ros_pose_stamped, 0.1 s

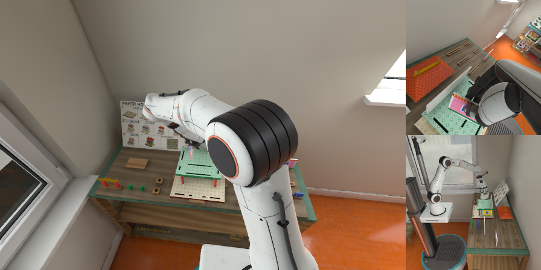R 576 276 1017, 14 12 -98, 26 -96 -8, 1, tips 22 54 176, 33 76 178, 9 75 178, -14 61 80, -31 59 72. Base. Camera 23 167 1615, 71 8 -70, 11 -99 0
pose: {position: {x: 0.5758, y: 0.2762, z: 1.0168}, orientation: {x: -0.987, y: -0.129, z: -0.078, w: 0.048}}
gripper: {position: 0.0007}
thumb: {thumb_x: 0.0219, thumb_y: 0.0536, thumb_z: 0.1758}
index: {index_x: 0.0331, index_y: 0.0763, index_z: 0.1781}
middle: {middle_x: 0.0094, middle_y: 0.0749, middle_z: 0.1777}
ring: {ring_x: -0.0142, ring_y: 0.0608, ring_z: 0.0798}
little: {little_x: -0.0310, little_y: 0.0588, little_z: 0.0723}
base: {forward: 0.0000, left: 0.0000, turn_left: 0.000}

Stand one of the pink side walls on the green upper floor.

pose: {position: {x: 0.5832, y: 0.3194, z: 0.9994}, orientation: {x: -0.993, y: -0.040, z: -0.107, w: 0.017}}
gripper: {position: 0.0000}
thumb: {thumb_x: 0.0235, thumb_y: 0.0699, thumb_z: 0.1701}
index: {index_x: 0.0314, index_y: 0.0682, index_z: 0.1752}
middle: {middle_x: 0.0079, middle_y: 0.0670, middle_z: 0.1733}
ring: {ring_x: -0.0146, ring_y: 0.0605, ring_z: 0.0798}
little: {little_x: -0.0302, little_y: 0.0584, little_z: 0.0729}
